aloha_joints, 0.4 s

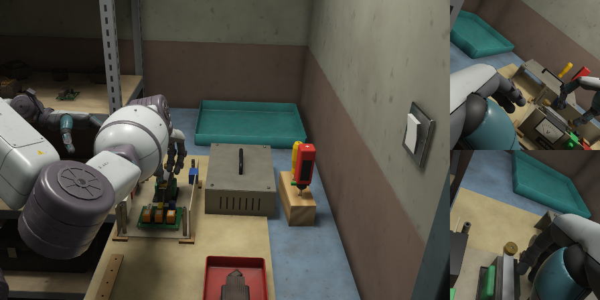R joints 46 59 -56 120 46 -56 26, 565 -192 912, -1 0 -100, 84 54 -1, 44, tips 26 16 154, 33 80 154, 9 79 153. L joints -11 32 -14 130 54 -31 43, 417 44 936, 7 -92 -39, -100 -7 0, 105, tips 21 5 153, 30 -121 155, 6 -121 154. Torso joints 553. Base. Camera 76 -1203 1549, 50 74 -45, 84 -55 3
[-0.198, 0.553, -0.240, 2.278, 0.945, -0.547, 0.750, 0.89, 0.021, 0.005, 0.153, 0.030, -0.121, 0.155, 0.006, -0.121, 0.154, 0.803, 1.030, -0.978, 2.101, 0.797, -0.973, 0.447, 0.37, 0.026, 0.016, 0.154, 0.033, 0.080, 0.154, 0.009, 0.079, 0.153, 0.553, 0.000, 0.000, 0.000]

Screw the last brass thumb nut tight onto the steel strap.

[-0.198, 0.554, -0.241, 2.274, 0.949, -0.546, 0.749, 0.89, 0.021, 0.005, 0.153, 0.030, -0.121, 0.155, 0.006, -0.121, 0.154, 0.781, 1.118, -0.987, 2.138, 0.886, -0.874, 0.316, 0.27, 0.021, 0.031, 0.153, 0.034, 0.085, 0.155, 0.009, 0.085, 0.155, 0.553, 0.000, 0.000, 0.000]
